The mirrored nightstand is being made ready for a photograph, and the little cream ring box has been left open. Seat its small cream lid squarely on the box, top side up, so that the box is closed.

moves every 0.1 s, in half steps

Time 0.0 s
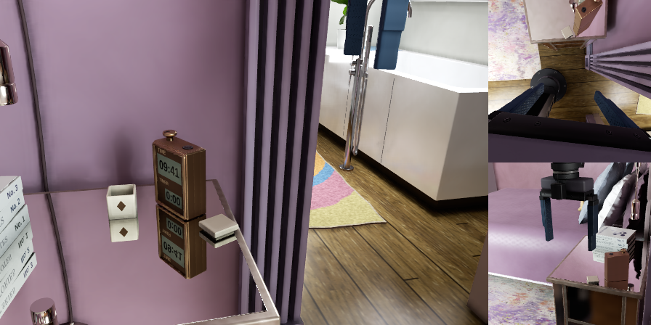C522 R544517391500600500498500600128e593408348

R500500500500500500460
R490506497502506502460
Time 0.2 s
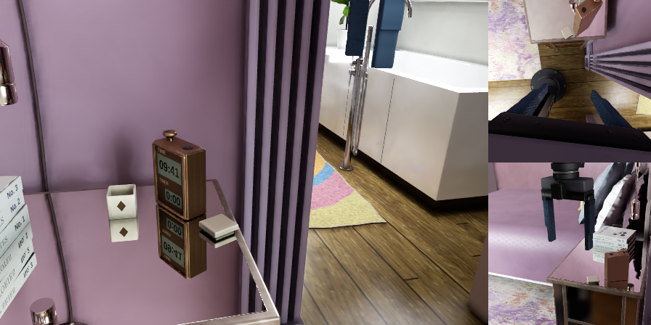C522 R544517391499600500499500600094e593408348

R474516494504514508460
R456530491505520512500
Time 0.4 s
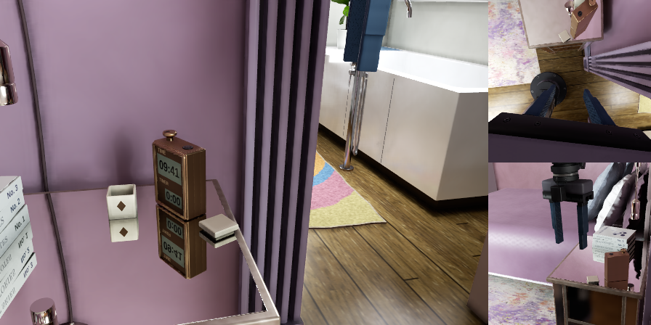C522 R541519391496600501505499600070e592408348

R443540489507524514500
R435548486509526517500
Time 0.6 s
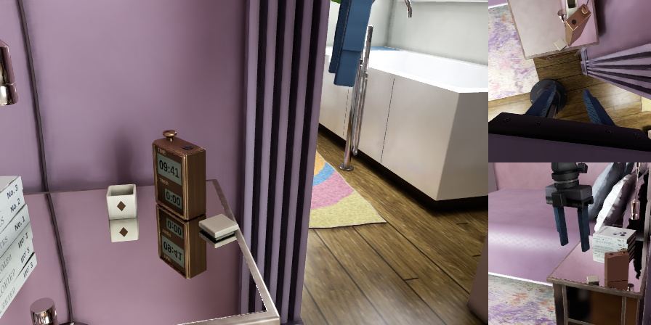C522 R534524389491599505515496599070e590409348

R433554486509528519500
R431556486509528519500
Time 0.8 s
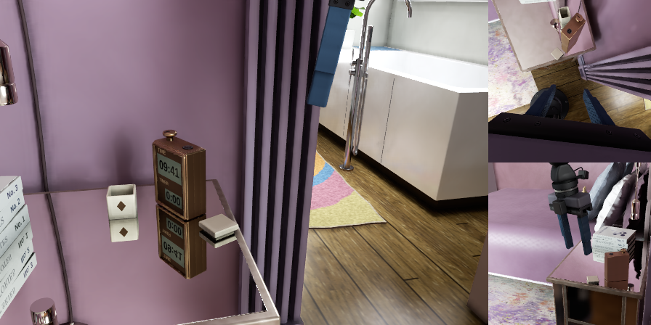C522 R527530388485598510526494596070e586410349

R431558486507528518500
R435556486507526516500
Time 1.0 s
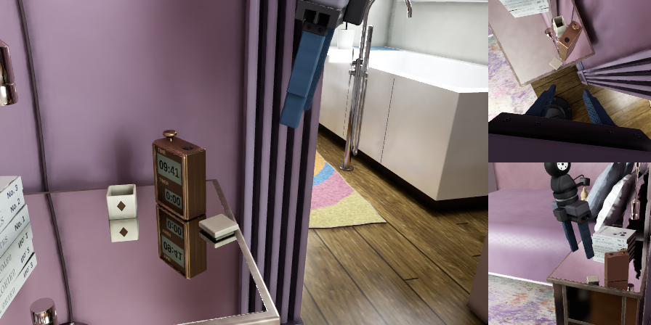C522 R519536386481597514536494593070e580412350

R443554487507526516500
R449550489507522516500
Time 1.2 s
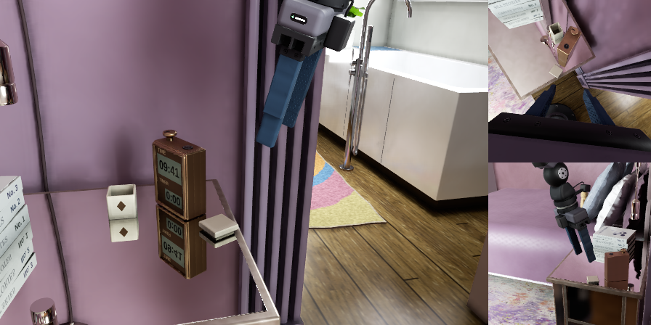C522 R515541386478596518543493590070e574415351

R459542490505518512500
R466534492503516510500
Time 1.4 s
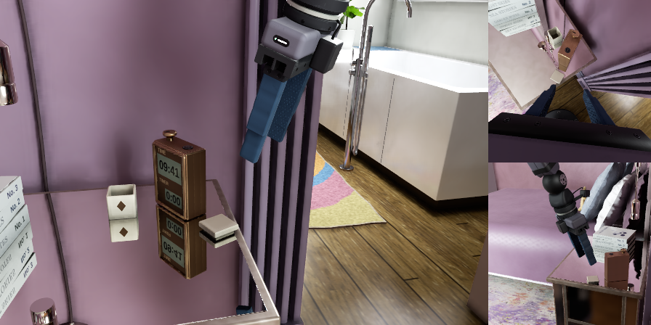C522 R510546385475594522549493587070e569418351

R472530492502514508500
R474530492502514508500
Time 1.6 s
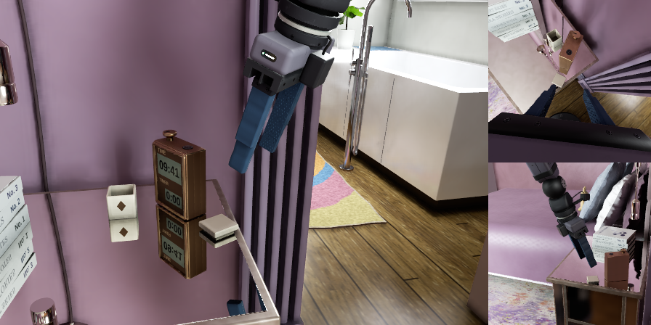C522 R506550384473593524555494583070e566420351

R474532492504514508500
R476532495504512508500
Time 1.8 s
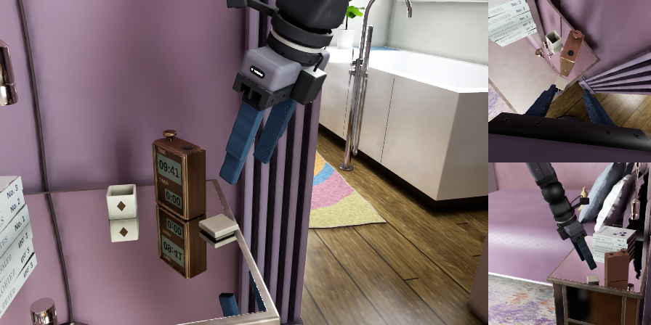C522 R504553383472592527559494580070e562423351

R476530497504512508500
R478530497504514508500
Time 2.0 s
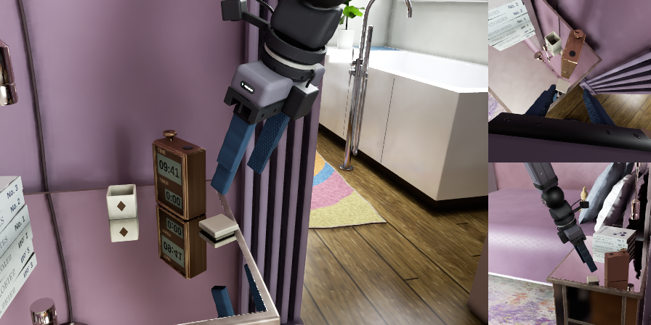C522 R501557383470591530563495578070e558426350

R478536495504516508500
R476544495505520510500
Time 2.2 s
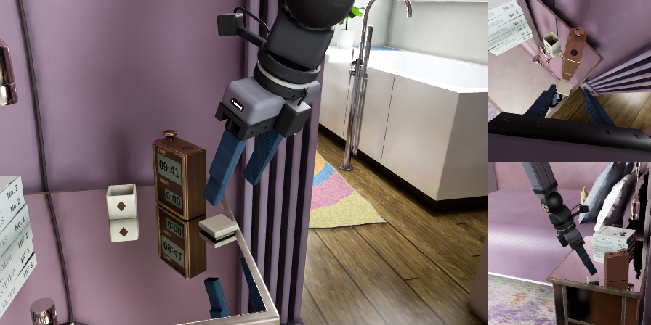C522 R499561382469589533568496573070e554429350

R474548496507522512500
R480542497505520512500
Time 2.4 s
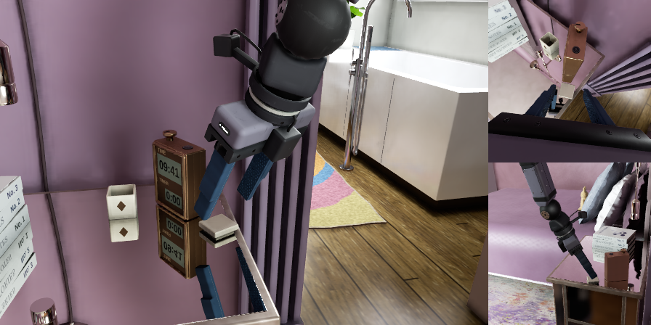C522 R496565382469587537572497569070e549434348

R490532497503518512500
R496518500504512508500
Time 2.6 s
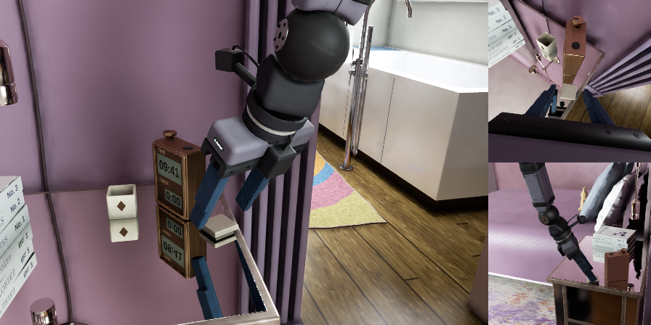C522 R495569381467585540577499564070e546438347

hold
hold
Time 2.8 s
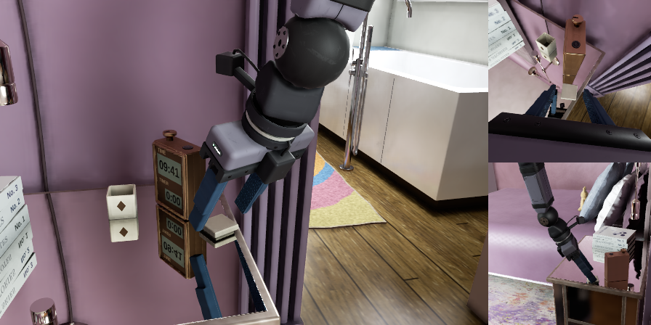C522 R495570381467585542578500562070e545439346

hold
hold
R500510502
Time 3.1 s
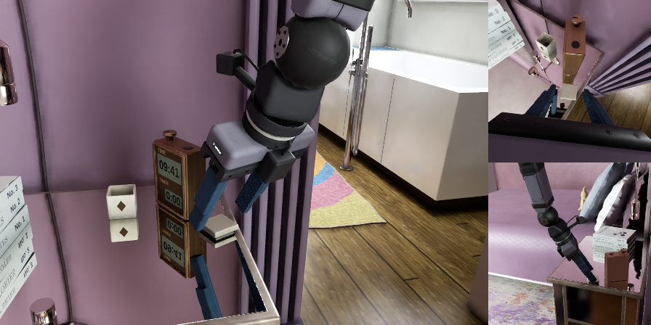C522 R495570381467585542578500562070e546439347

R498518506
R498518506
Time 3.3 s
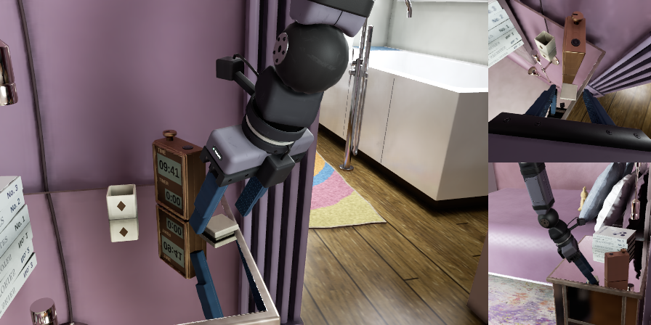C522 R495571382467585542578500562070e545441347

R498512502
R500506500
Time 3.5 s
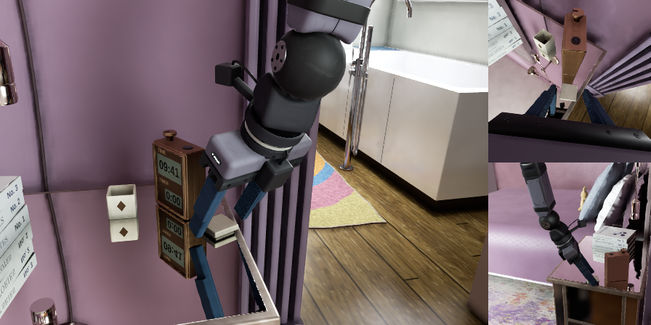C522 R495573382467585542578500562070e544442347

hold
hold
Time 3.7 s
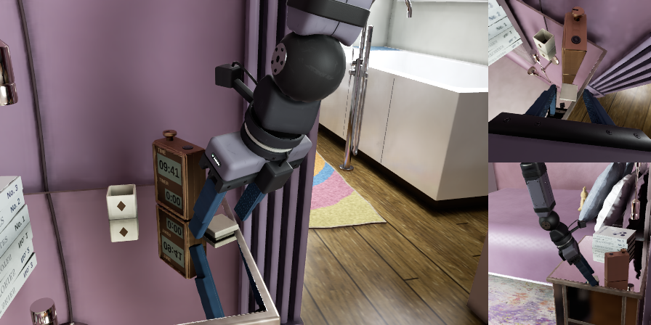C522 R495573382467585542578500562070e544442347

R500500500500500500468
hold
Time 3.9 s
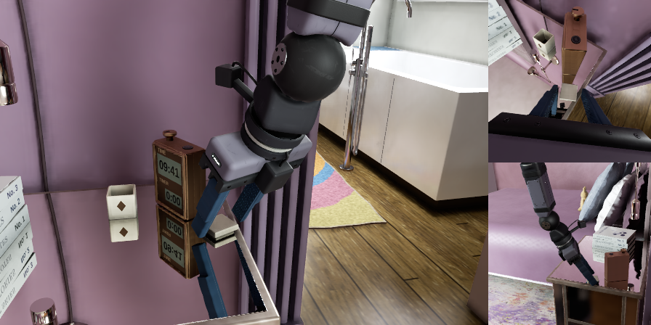C522 R495573382467585542578500562061e544442347

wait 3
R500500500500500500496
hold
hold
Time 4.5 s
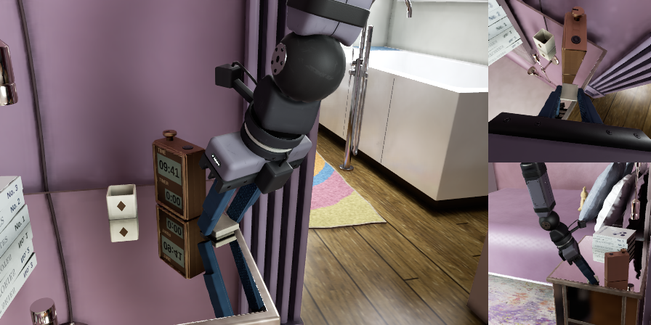C522 R495573382467585542578500562041e544442347

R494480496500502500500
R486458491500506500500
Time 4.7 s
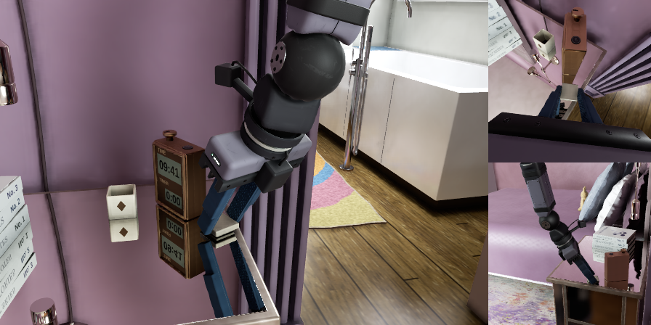C522 R494572382467585542579500562041e544441347

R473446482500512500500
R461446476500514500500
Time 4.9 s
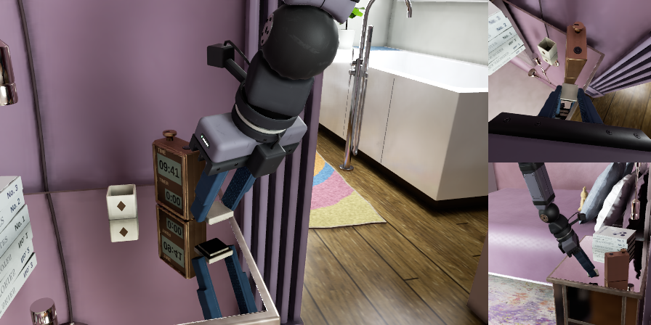C522 R493567381468585543580500560041e546438344

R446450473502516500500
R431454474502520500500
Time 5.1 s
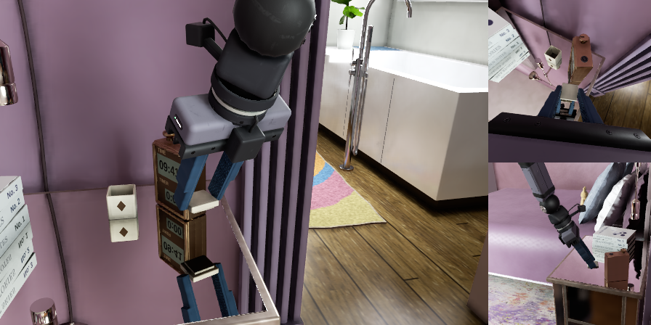C522 R486560377471584545584500554042e547436341

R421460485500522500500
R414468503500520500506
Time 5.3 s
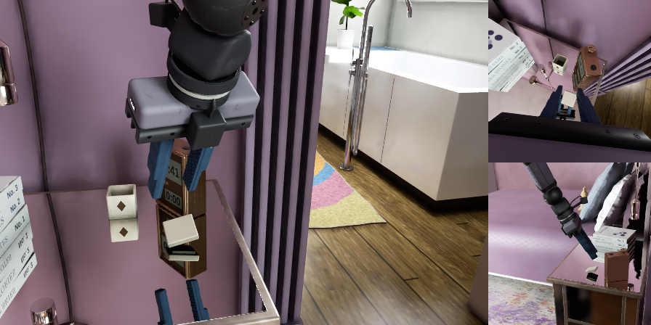C522 R478556375476585547589499546037e545439338

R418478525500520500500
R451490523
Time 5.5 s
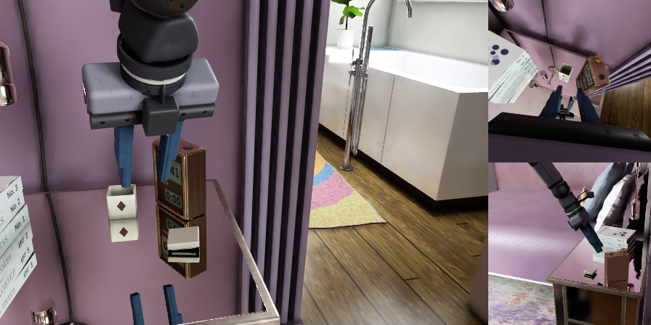C522 R469553377480585549592499540038e541445339

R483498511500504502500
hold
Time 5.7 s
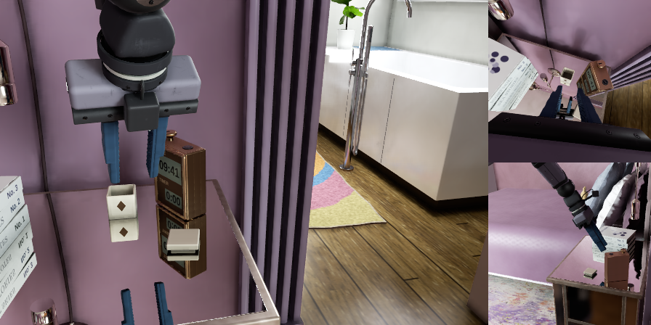C522 R467553378481585549593499538038e540446339

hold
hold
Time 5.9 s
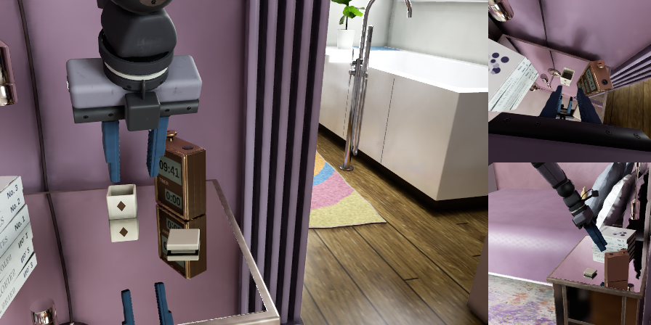C522 R467553378480585549593500538038e540446339

R513508487500508500532
R528516472500516500500
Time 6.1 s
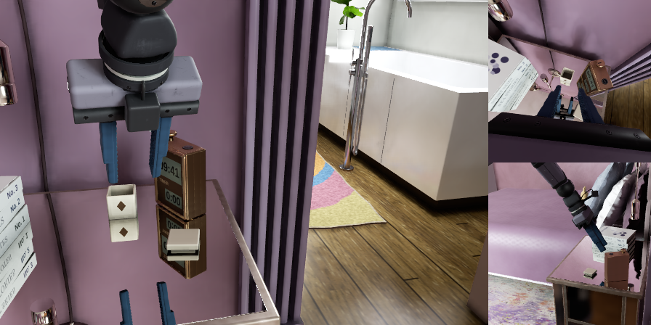C522 R468553377481585549593500536059e540446339

R548528469500522500500
R564536476500526500500
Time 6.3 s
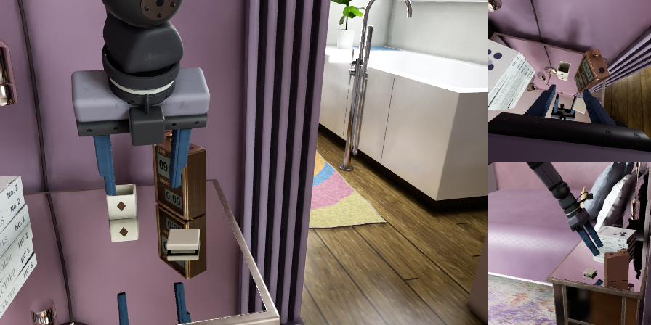C522 R473556374485585551596500528070e540447336

R563548490500528500500
R550554499500526500500
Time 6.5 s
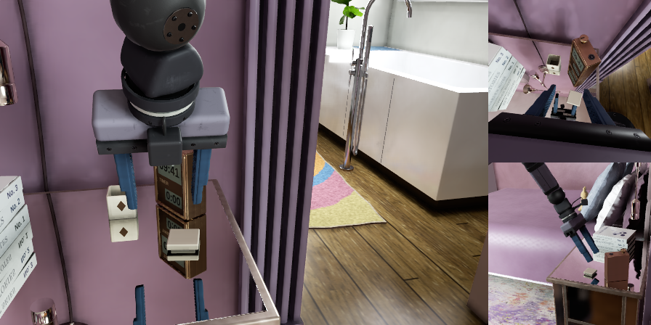C522 R480561372490585552598500518070e540448335

R532550504500522500500
R516536503500518500500
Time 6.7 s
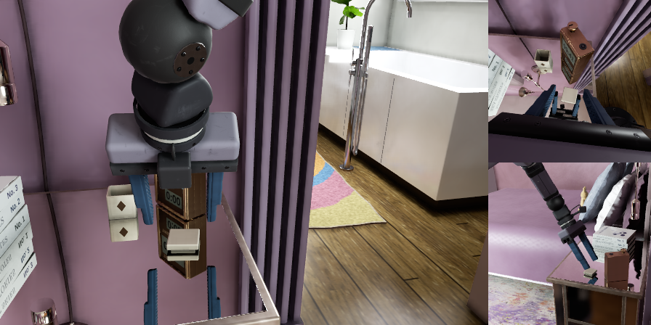C522 R483567373495585553600500509070e538451335

R506518502
R500506500
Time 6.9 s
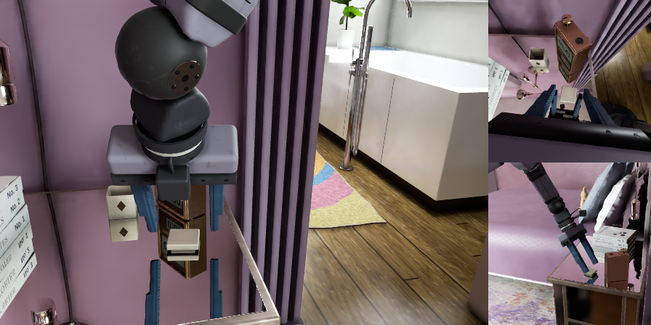C522 R484569373497585553600500505070e537453335

hold
R500500500
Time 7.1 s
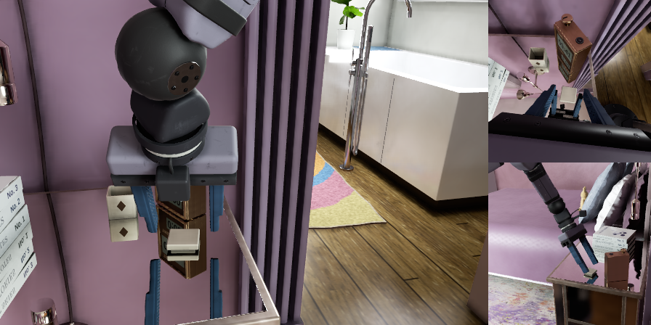C522 R484569373497585553600500505070e537454335

R500502500
R500510500
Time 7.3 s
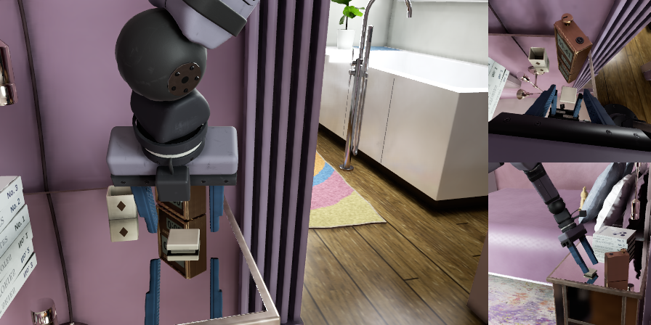C522 R484570373497585553600500505070e537454335

R500520500
R500520500
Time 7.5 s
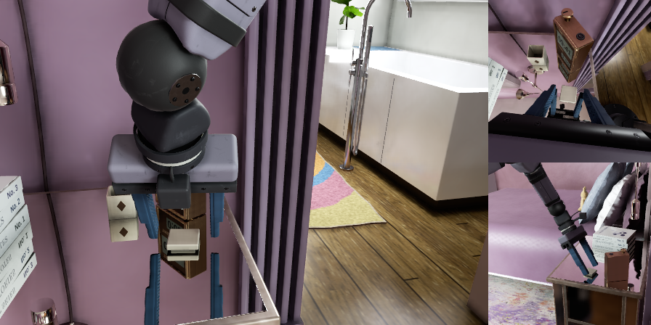C522 R484572373497585553600500505070e536455335

R498512500
hold
